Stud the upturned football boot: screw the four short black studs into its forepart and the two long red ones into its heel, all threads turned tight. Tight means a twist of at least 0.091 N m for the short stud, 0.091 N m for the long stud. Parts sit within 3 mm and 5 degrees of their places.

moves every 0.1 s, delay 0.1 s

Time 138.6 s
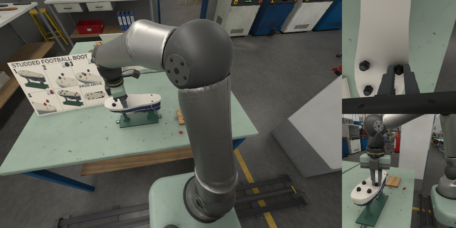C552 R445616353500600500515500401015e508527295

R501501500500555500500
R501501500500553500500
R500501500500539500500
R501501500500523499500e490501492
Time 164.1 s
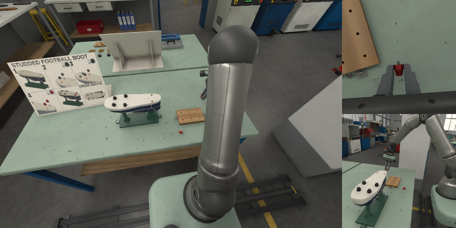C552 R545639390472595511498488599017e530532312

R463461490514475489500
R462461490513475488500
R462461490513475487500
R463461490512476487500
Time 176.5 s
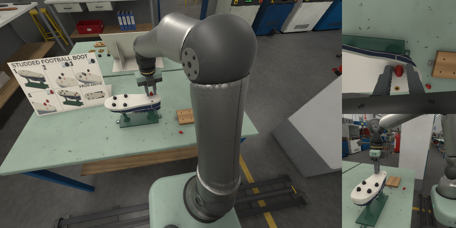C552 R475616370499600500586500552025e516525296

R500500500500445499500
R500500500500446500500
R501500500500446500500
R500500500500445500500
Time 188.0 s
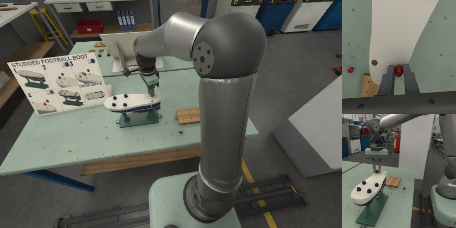C552 R475616370500600500470500595015e519526298

R500500500500553500500
R500500500500552500500
R500500500500552500500
R500500500500553500500
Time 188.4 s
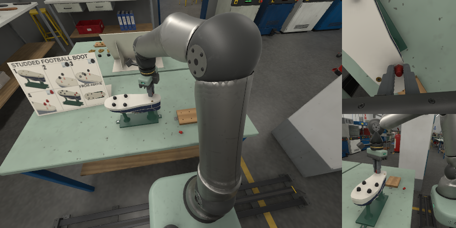C552 R475616370500600500548500588015e517525297

R500500500500553500500
R500501500500553500500
R500501500500553500500
R500501500500553500500
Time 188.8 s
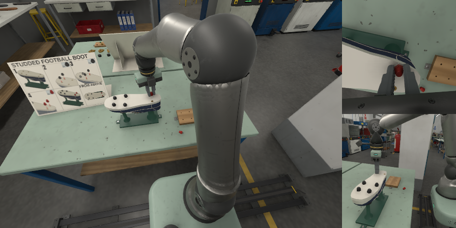C552 R475616370500600500597500526015e515525296

R500501500500553500500
R500501500500553500500
R500501500500553500500
R500501500500552500500
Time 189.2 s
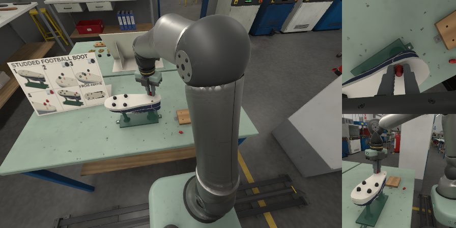C552 R475616370500600500580500440015e513526295

R500501500500553500500
R500501500500553500500
R500501500500553500500
R500501500500553500500
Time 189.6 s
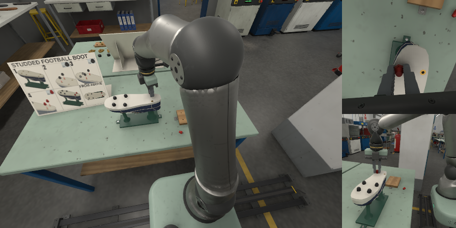C552 R475616370500600500522500402015e510526294

R500501500500553500500e491500495
R500501500500552500500
R500501500500547500500
R500501500500539500500
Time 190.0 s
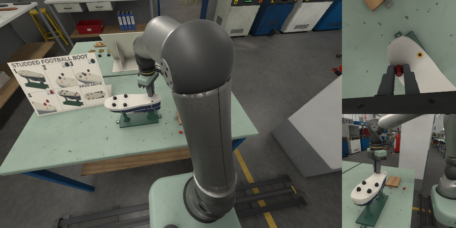C552 R475617370500600500446500416015e507526292

R500501500500529500500
R500501500500521500500
R500501500500515500500
R500501500500511500500
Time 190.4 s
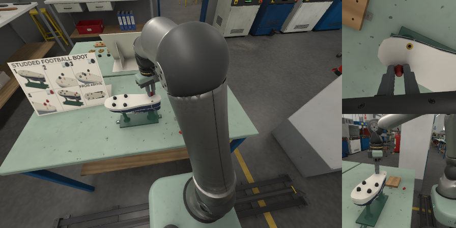C552 R475617370500600500417500444015e506526292

R500501500500508500500
R500501500500506500500
R500501500500504500500
Re496501498
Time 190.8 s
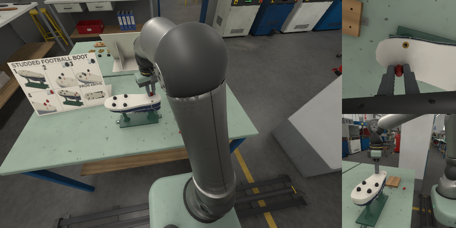C552 R475617370500600500411500454015e505526291

hold
hold
hold
R500500500500501500500
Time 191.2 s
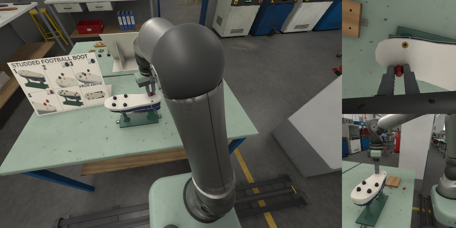C552 R475617370500600500411500455015e505526291

R500500500500502500500e495501497
R500500500500502500500
hold
hold
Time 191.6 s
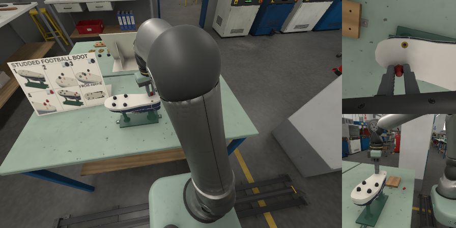C552 R475617370500600500410500456015e503527290

R500500500500501500511
hold
hold
hold
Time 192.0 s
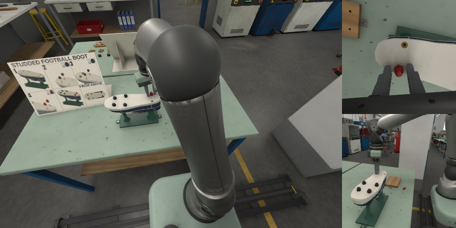C552 R475617370500600500410500457026e503527290

Re495501498
R500501500e488502496
Re484504494
Re481505493
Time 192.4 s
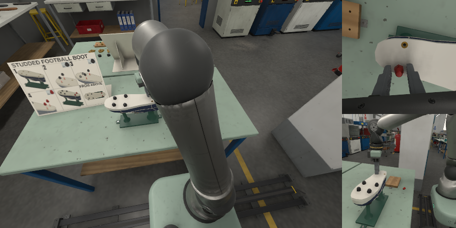C552 R475617370500600500410500457026e499528289

Re479507492
Re478508492
Re477509492
Re475511493
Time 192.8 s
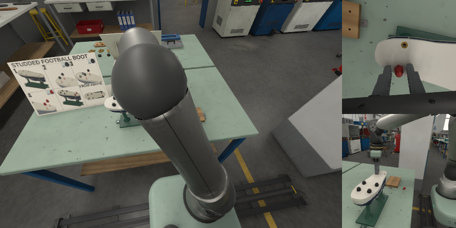C552 R475617370500600500410500457026e489531285

Re473513493
Re472516493
Re471518494
Re470520495
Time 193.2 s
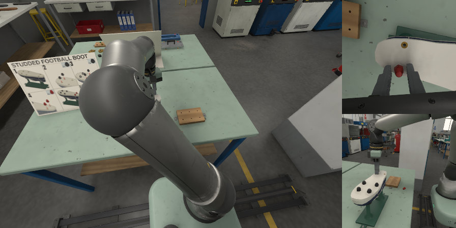C552 R475617370500600500410500457026e477538282

R501500500e470523496
Re471525497
R500497500e480518498
R500491500
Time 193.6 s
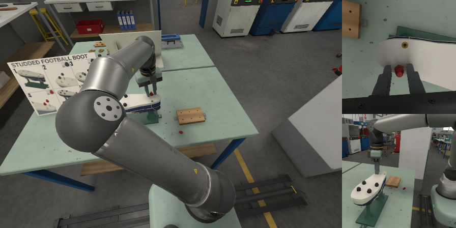C552 R475616370500600500410500457026e466547281

R500483500
R500475500
R502469498501499500500
R506466495503498501500
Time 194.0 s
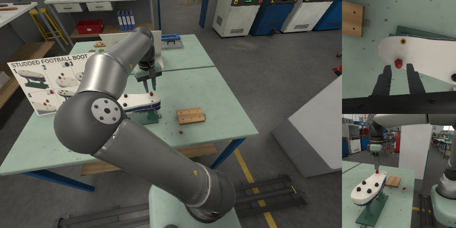C552 R475606370500600501410500456026e469544279

R513469489507496503500
R522476483511493504500
R529489476513490503500e523481453
R533502472513487502500e521486450
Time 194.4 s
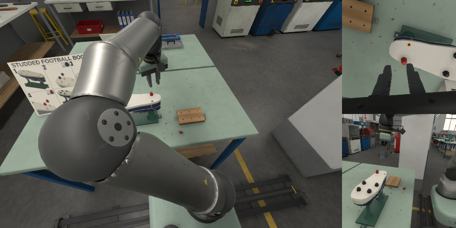C552 R484596363494599515415503447026e478535264

R531515473510486499500e517491460
R529526476504486496500e513495475
R524537480498486493500e515493492
R521545483494487491500e513492507
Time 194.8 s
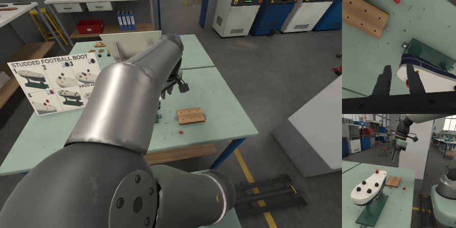C552 R497606352494598521429511431026e485531252

R519548484491487490500e508493516
R519548484490486490500e504496522
R520548484490486490500e502497526
R519548485490486491500e499500529
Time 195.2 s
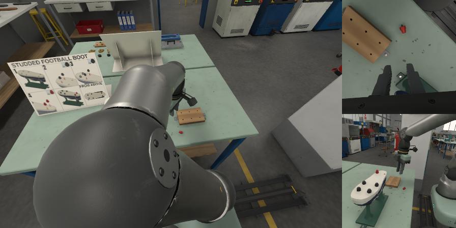C552 R505628345506600507447509416026e488529261

R517544486490487492500e495503530
R515538487491489494500e491506528
R511528490493492496500e491507522
R507519494496495497500
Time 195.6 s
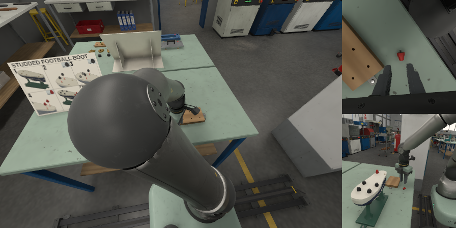C552 R512645339515599495462501407026e485531273

R504510496498497498500
hold
R500500500
hold
hold
